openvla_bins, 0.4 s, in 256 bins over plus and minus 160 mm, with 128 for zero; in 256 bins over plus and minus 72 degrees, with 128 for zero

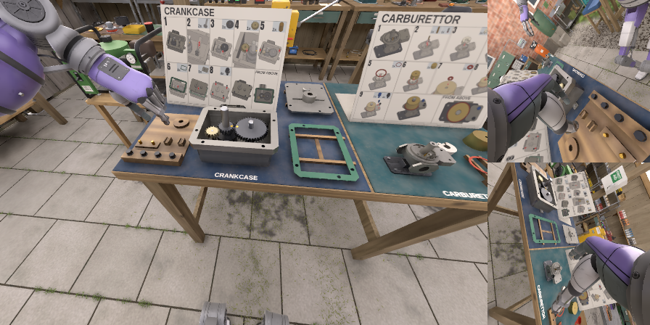R 413 -15 154, 35 40 85, -54 -65 53, 96, tips 15 -12 123, 21 106 124, 4 106 125, -13 107 122. L -219 -109 407, 12 43 90, -94 -23 24, 26, tips 15 -19 124, 15 -76 126, 7 -43 74, -10 -40 66. Base. Camera 352, 0 -63 -77

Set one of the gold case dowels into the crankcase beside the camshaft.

128 128 128 128 128 128 255 128 128 128 128 128 128 128 128 128 128 128 128 97 144 150 123 113 113 69 128 128 128 128 128 128 128 128 128 128 128 128 128 128 128
